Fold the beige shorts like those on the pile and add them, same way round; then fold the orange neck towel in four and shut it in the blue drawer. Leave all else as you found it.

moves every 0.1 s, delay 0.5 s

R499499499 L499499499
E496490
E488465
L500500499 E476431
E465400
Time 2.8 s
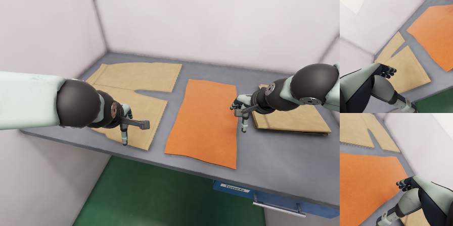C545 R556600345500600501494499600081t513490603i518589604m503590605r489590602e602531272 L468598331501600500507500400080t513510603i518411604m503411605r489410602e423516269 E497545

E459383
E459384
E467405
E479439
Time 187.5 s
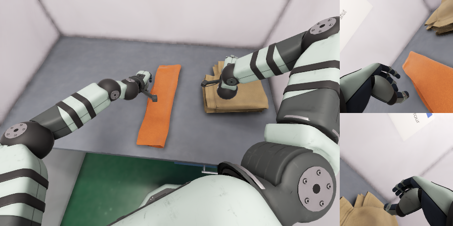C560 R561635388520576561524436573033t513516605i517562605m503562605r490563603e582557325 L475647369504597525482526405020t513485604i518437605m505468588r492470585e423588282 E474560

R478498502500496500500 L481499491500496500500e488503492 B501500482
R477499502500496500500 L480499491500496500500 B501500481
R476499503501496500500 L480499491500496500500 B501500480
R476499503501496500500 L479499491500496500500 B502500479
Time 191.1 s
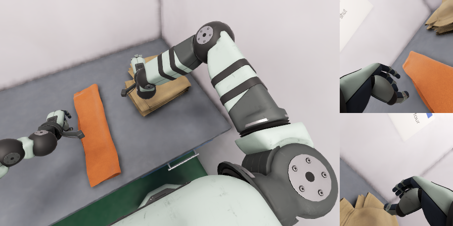C560 R462635386482577562478436573033t513516605i517562605m503562605r490563603e526563332 L401648322490597524538526411020t513485604i518437605m505468588r492470585e380584230 E474560

R483499491500496500500 L491499485500496500500 B501500483
R484499492500496500500 L492500486500497500500 B501500483
R485500492500497500500 L492499486500497500500 B501500484
R487500493500497500500 L493500487500497501500 B501499486
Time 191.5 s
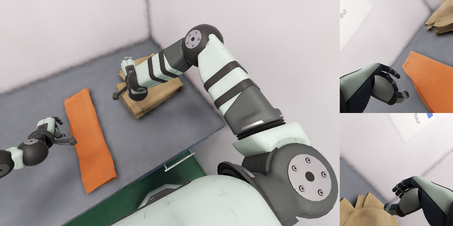C560 R452635382478577560473436572033t513516605i517562605m503562605r490563603e520564330 L396648315489597523544526414020t513485604i518437605m505468588r492470585e379582222 E474560

R488499492500497500500 L494499488500497501500 B501500487
R489499493 L495499489500498500500 B501500487
R489499493500498500500 L495499490500498500500 B501500488
R491499494500498500500 L495500490500498500500 B501500490
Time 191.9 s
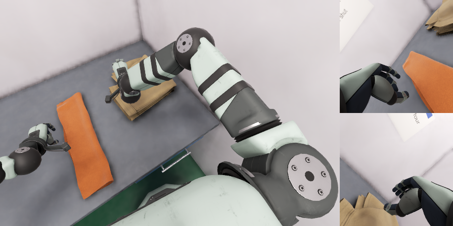C560 R444635379475577559470436571033t513516605i517562605m503562605r490563603e515564328 L391647308487597523548526416020t513485604i518437605m505468588r492470585e378581216 E474560

R492499495500498501500 L497499491500498500500 B500500491
R493499495500498501500 L497499492500498500500 B500500492
R495499495 L498499493 B500500493
R496499496500499500500 L498499494500499500500 B501500494
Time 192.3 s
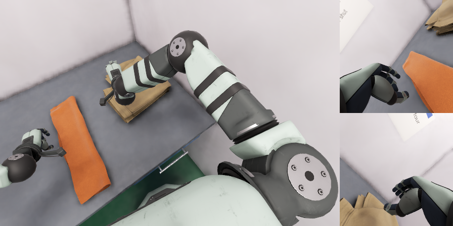C560 R438635376473577558467436569033t513516605i517562605m503562605r490563603e511565327 L388647303486597522551526418020t513485604i518437605m505468588r492470585e378580211 E474560

R497500497500499500500 L498499495500499500500 B501500495
R498499498 L499499497 B500500496
R499499498500499500500
L501499498
